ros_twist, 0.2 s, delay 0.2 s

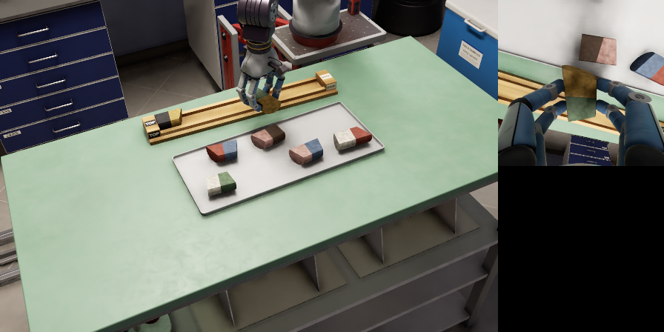R 661 -363 98, 0 0 -100, 32 -95 0, 42, tips 18 -29 146, 18 29 146, -18 29 146, -18 -29 146. Camera 1713 -820 945, -68 26 -69, 40 91 -4

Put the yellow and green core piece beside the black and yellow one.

twist: {linear: {x: -0.076, y: -0.120, z: 0.001}, angular: {x: -0.02, y: 0.02, z: -1.52}}
gripper: {position: 0.027}
thumb: {thumb_x: 0.000, thumb_y: 0.000, thumb_z: 0.000}
index: {index_x: 0.000, index_y: 0.000, index_z: 0.000}
middle: {middle_x: 0.000, middle_y: 0.000, middle_z: 0.000}
ring: {ring_x: 0.000, ring_y: 0.000, ring_z: 0.000}
